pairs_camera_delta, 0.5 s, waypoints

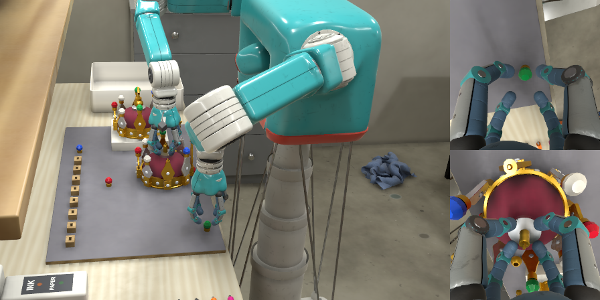R -162 -3 1591, -3 89 45, -73 -33 60, 32, tips 0 -23 121, 23 0 121, 0 22 121, -23 0 122. L -42 155 1389, -5 89 45, 76 -26 60, 39, tips 0 26 123, 26 0 123, 0 -26 123, -26 0 123. Base. Camera 819, 5 -89 -45

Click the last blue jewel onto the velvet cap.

R: position x=-14 y=-33 z=-9 grip=+19 thumb thumb_x=+0 thumb_y=-9 thumb_z=+2 index index_x=+9 index_y=+0 index_z=+2 middle middle_x=+0 middle_y=+11 middle_z=+2 ring ring_x=-10 ring_y=+0 ring_z=+1 | L: position x=+0 y=+0 z=+0 grip=+1 thumb thumb_x=+0 thumb_y=+0 thumb_z=+0 index index_x=+1 index_y=+0 index_z=+0 middle middle_x=+0 middle_y=+0 middle_z=+0 ring ring_x=+0 ring_y=+0 ring_z=+0 | base forward=+0 left=+0 turn_left=+0.0
